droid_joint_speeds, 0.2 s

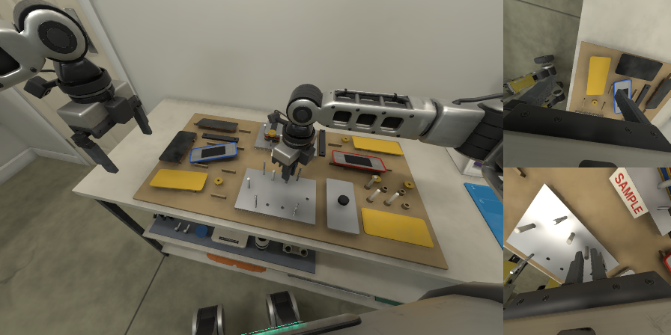R joints 73 44 -85 107 77 -87 26, 417 -167 68, -1 0 -100, 60 -80 0, 15. L joints 87 45 -78 100 89 -100 -58, 454 197 192, 0 0 -100, 92 -39 0, 110. Torso joints 367. Base. Head -10 50. Camera 116 -13 476, 63 -11 -77, -17 -99 0

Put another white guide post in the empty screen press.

[0.20, 0.03, 0.16, 0.10, 0.23, -0.26, 0.04, 0.87, 0.00, 0.00, 0.00, 0.00, 0.00, 0.00, 0.00, 0.00, 0.000, 0.000, 0.000, 0.00, 0.00, 0.00]
